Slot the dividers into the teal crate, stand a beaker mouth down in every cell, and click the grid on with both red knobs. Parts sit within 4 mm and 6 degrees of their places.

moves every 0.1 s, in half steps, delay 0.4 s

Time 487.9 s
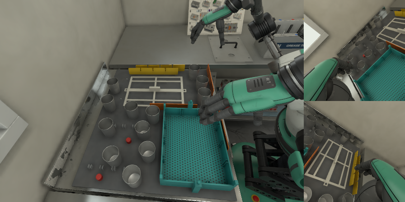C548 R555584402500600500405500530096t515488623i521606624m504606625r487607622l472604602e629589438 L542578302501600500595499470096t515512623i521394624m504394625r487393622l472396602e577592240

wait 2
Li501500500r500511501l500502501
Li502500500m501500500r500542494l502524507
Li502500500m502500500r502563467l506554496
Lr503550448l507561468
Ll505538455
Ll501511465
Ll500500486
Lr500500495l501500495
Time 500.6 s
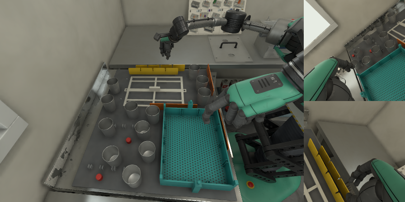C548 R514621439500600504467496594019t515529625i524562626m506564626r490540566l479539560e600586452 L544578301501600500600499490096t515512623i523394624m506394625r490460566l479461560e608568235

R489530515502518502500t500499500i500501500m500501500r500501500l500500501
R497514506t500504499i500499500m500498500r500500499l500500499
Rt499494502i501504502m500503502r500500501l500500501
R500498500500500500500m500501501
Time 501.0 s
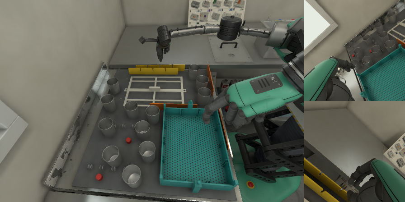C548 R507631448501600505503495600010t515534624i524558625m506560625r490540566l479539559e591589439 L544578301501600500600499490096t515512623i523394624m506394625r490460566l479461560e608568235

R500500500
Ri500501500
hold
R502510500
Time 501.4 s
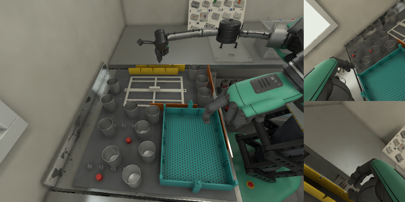C548 R506634449500600505508495600008t515536623i524559625m506559625r490540565l478539559e589590435 L544578301501600500600499490096t515512623i523394624m506394625r490460566l479461560e608568235

R504534498
R504546498
R502538498
R500520500
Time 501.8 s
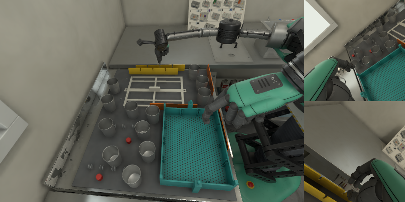C548 R506634449501600505508495600012t515533624i524560626m506560625r490540566l478539559e589590434 L544578301501600500600499490096t515512623i523394624m506394625r490460566l479461560e608568235

R500508498
hold
hold
hold
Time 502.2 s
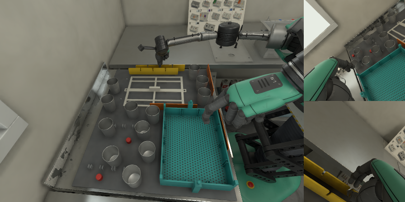C548 R507641449501600505508495600012t515533624i524560626m506560625r490540566l478539559e589594435 L544578301501600500600499490096t515512623i523394624m506394625r490460566l479461560e608568235

R500500502t500505500i500494500m500495500
R500502502
Rt500505500i500494500m500495500
R500502500t500504500i500494500m500495500
R500502500t500504500m500495500
R502504500t501503499i499497499m500499499
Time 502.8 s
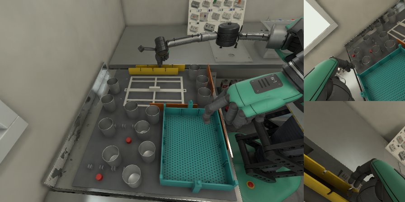C548 R507642449501600505508495600010t515534624i524559626m506559625r490540566l478539559e589594435 L544578301501600500600499490096t515512623i523394624m506394625r490460566l479461560e608568235

Rt501510496i498495497m500497497r500500498l501500498
R500506502500502500500t502517493i498493496m500495496r500500497
R500506502t502518493l501501497
Rt502518493i498491496m499493497r500500497
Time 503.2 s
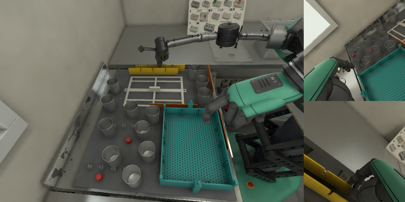C548 R507642449500600505508495600000t515538625i525553627m506553626r490540566l478539559e589594435 L544578301501600500600499490096t515512623i523394624m506394625r490460566l479461560e608568235

R500492502t502517494r500500497l501500498 L500500498
R501474506r500500497l500500498
R501446512 L499498494
R503424514r500500497l500500498 L501498492
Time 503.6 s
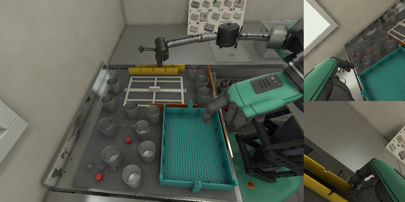C548 R507643449500600505509495599000t515540624i524552626m507553624r490540563l479539557e589595434 L544578301501600500600499490096t515512623i523394624m506394625r490460566l479461560e608568235

R503410514 L501498490
R503410508500496500500r500501497l500501498e502454504 L501500490
R505424487500490500500 L499500490
R508444459500482500500 L499500490
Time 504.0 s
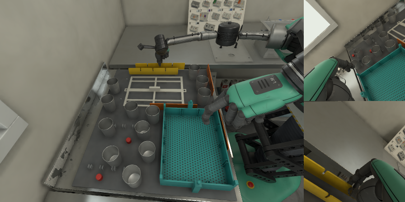C548 R507638450501600505509495599000t515540624i525552626m506553625r490540560l479540554e589593435 L544578301501600500600499490096t515512623i523394624m506394625r490460566l479461560e609569234

R512468422500472498500r499501499l500501499 L499498490
R514484398500466498500 L499498488
R514496384498462498500 L501500488
R514498382498460498500r500502499e500500500 L501500490
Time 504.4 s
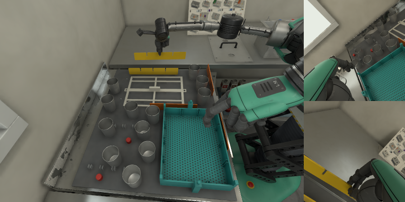C548 R507621451500600505506495600000t515540624i525552626m506553625r490541557l478541552e590584437 L544578299501600500600499490096t515512623i523394624m506394625r490460566l479461560e610569234

R514498380498458498500e497498494 L501500490
R514498380498460500500e492498485 L499498490
R514500380498460500500e490502479 L499498490
R514498380500460500500e487498473 L499498490
